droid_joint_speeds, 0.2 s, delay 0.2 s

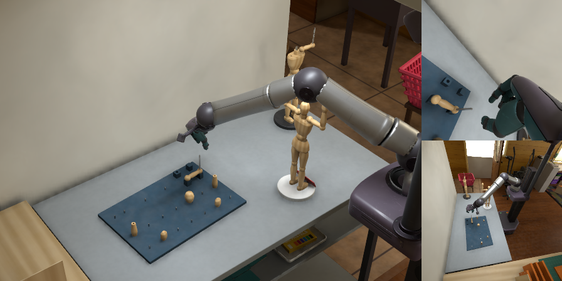R joints -31 64 0 56 -48 46 59, 699 267 153, -2 -31 -95, 100 -5 -1, 16, tips 15 25 124, 16 69 126, 7 44 74, -10 40 66, -21 39 59. Torso joints 689. Base. Camera -703 1328 1517, 62 -49 -61, -62 -79 0

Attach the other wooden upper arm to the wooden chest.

[-0.12, 0.43, -0.01, -0.48, 0.04, 0.12, 0.07, 0.83, 0.000, 0.000, 0.000, 0.000, 0.000, 0.000, 0.000, 0.000, 0.000, 0.000, 0.000, 0.000, 0.000, 0.000, 0.000, 0.000, 0.000, 0.000, 0.00]
